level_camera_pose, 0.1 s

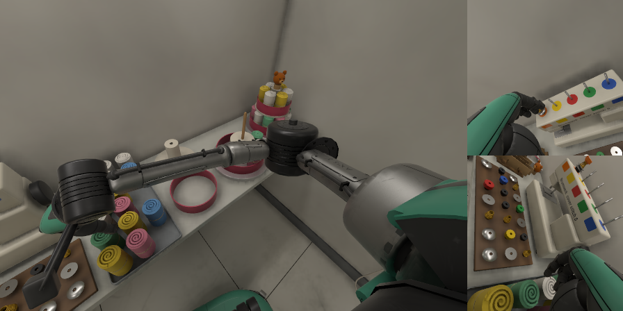R -276 393 147, 1 98 20, -100 1 0, 37, tips 15 11 124, 15 82 125, 6 43 74, -10 41 66, -22 39 60. L -502 172 17, 0 100 1, 81 1 -58, 96, tips 15 12 123, 21 -106 124, 4 -106 125, -13 -107 122, -28 -104 102. Base. Head -24 39. Camera 512, 4 72 70, 100 -5 0
R431598287501598520400501500037t500500500i500500500m500500500r500500500l500500500 L375543254500600501581501442096t500500500i500500500m500500500r500500500l500500500 B500500500 E500500

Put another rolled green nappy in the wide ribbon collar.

R431602287501598520400501500031t500504500i500496500m500500499r500500499l501500499
